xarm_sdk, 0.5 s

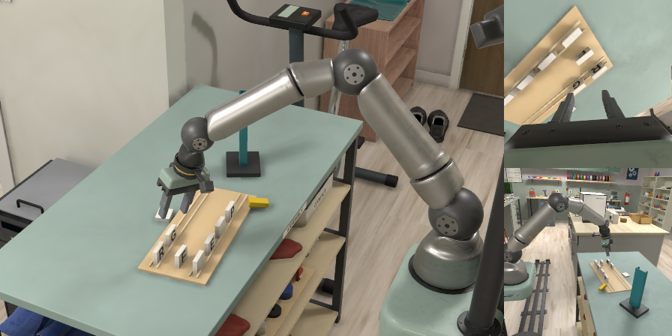R 656 165 131, 28 7 -96, 43 88 20, 50. Base. Camera -132 1418 1192, 36 -76 -54, -90 -43 1
arm.set_servo_cartesian([656.0, 164.6, 130.9, 168.4, 12.6, 151.4])
arm.set_gripper_position(386)
base.move(0.0, 0.0, 0.0)

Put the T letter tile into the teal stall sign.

arm.set_servo_cartesian([653.7, 159.8, 130.8, 166.7, 11.7, 145.3])
base.move(0.0, 0.1, 0.0)
